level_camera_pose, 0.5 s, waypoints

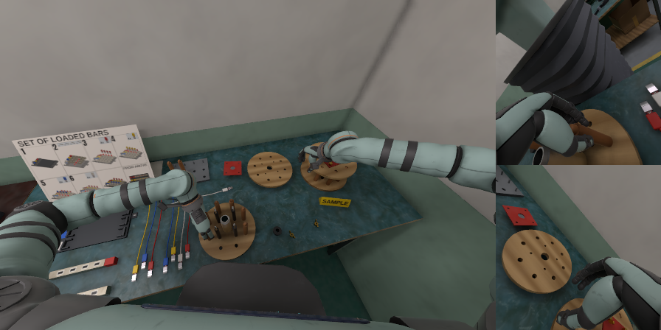R 225 491 418, 0 100 0, -29 0 96, 42, tips 13 12 105, 20 66 105, 6 67 106. L -144 579 192, 2 100 2, -62 0 78, 12, tips 13 -27 104, 20 -50 105, 5 -52 105. Base. Head 3 49. Camera 663, 0 76 65, 100 0 0
R556623354500600500471500596042t500500500i500500500m500500500 L464645298502600502438500578012t500500500i500500500m500500500 B500500500 E500500

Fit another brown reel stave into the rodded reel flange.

R556623354500600500471500596043t500499500 L464645298502600501438500578025t500507500i500493500m500493500
